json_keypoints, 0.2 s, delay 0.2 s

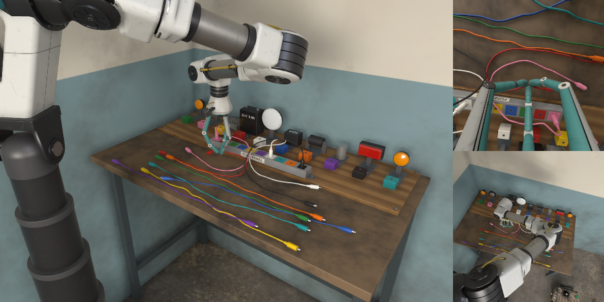R 490 -333 50, 0 1 -100, 76 64 0, 3, tips 0 -9 198, 7 3 198, -6 3 198. Base. Camera -589 -516 608, 88 13 -46, 14 -99 -1
{"arm": {"points": [489.5, -333.9, 169.8, 480.9, -340.6, 49.8, 498.3, -326.0, 49.9], "thumb": [0.0, -8.9, 198.1], "index": [6.9, 3.4, 197.6], "middle": [-5.8, 3.4, 197.9]}, "base": [0.0, 0.0, 0.000]}

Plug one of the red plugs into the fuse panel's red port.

{"arm": {"points": [483.3, -358.4, 143.7, 475.9, -364.2, 23.7, 491.3, -351.3, 23.8], "thumb": [0.0, -4.5, 196.6], "index": [1.3, 0.9, 195.5], "middle": [-0.2, 0.2, 195.4]}, "base": [0.0, 0.1, 0.000]}
